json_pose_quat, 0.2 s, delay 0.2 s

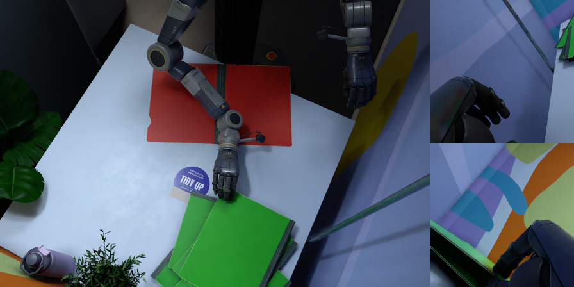R 629 -301 795, 76 -34 -55, 52 -19 83, 4, tips 15 33 125, 17 51 125, 4 53 125, -13 49 121, -27 49 110. L 500 108 955, 36 -9 -93, -90 22 -37, 30, tips 15 -24 124, 21 -70 126, 4 -69 125, -13 -70 121, -27 -72 109. Camera 889 -438 2089, -32 11 -94, 32 95 0
{"right": {"position": [0.629, -0.301, 0.795], "rotation": [0.401, 0.728, 0.496, 0.251], "gripper": 0.004, "thumb": [0.015, 0.033, 0.125], "index": [0.017, 0.051, 0.125], "middle": [0.004, 0.053, 0.125], "ring": [-0.013, 0.049, 0.121], "little": [-0.027, 0.049, 0.110]}, "left": {"position": [0.500, 0.108, 0.955], "rotation": [0.116, -0.606, 0.772, -0.151], "gripper": 0.030, "thumb": [0.015, -0.024, 0.124], "index": [0.021, -0.070, 0.126], "middle": [0.004, -0.069, 0.125], "ring": [-0.013, -0.070, 0.121], "little": [-0.027, -0.072, 0.109]}}

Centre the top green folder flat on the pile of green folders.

{"right": {"position": [0.629, -0.302, 0.790], "rotation": [0.392, 0.733, 0.500, 0.244], "gripper": 0.000, "thumb": [0.015, 0.039, 0.124], "index": [0.019, 0.048, 0.125], "middle": [0.004, 0.052, 0.125], "ring": [-0.012, 0.048, 0.121]}, "left": {"gripper": 0.031, "middle": [0.004, -0.070, 0.125], "ring": [-0.013, -0.069, 0.121]}}
